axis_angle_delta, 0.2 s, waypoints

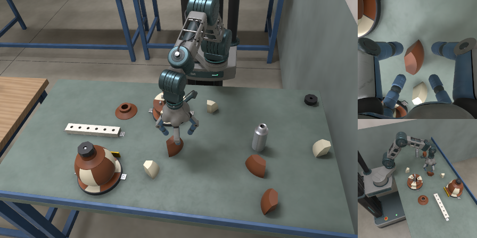R 591 -19 951, -3 -3 -100, 99 15 -3, 73, tips 0 -46 157, 46 0 157, 0 46 157, -46 0 157. Base. Camera 1253 166 1785, -65 -17 -74, -16 98 -9

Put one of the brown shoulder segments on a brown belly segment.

position: 1.7 -1.5 -1.4; rotation: -0.08 -0.23 0.97 2.2; gripper: 7.3; thumb: 0.0 0.0 0.0; index: 0.0 0.0 0.0; middle: 0.0 0.0 0.0; ring: 0.0 0.0 0.0
base: 0.0 0.0 0.0
